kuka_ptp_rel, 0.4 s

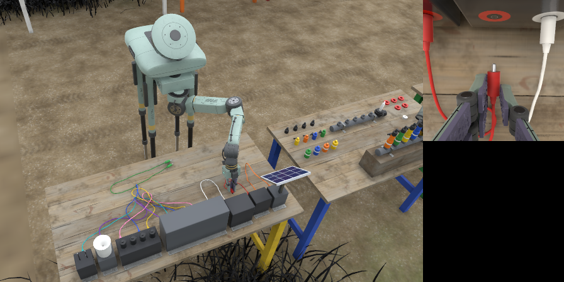R joints -52 105 90 88 -98 -81 -37, 831 68 883, 21 0 -98, 1 -100 0, 14. Torso joints 598. Base. Camera 1795 -621 2399, -62 35 -71, 42 90 7

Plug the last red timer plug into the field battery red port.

PTP_REL {A1 4.86, A2 -0.53, A3 1.43, A4 -8.59, A5 -0.61, A6 -0.95, A7 3.84}
GRIP(0.0)
